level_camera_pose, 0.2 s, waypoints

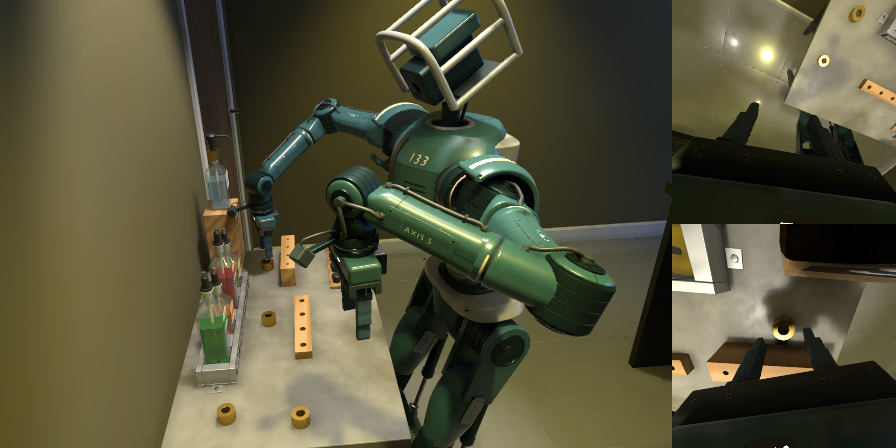R -232 756 1367, 0 100 0, -37 1 93, 52. L 14 494 670, 0 100 0, -25 0 97, 68. Base. Camera 821, -2 45 90, 100 3 0
R442689592500600500463501593052 L503624418500600500475500597068 B500500500

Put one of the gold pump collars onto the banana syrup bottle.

R442690592500600500463500593052
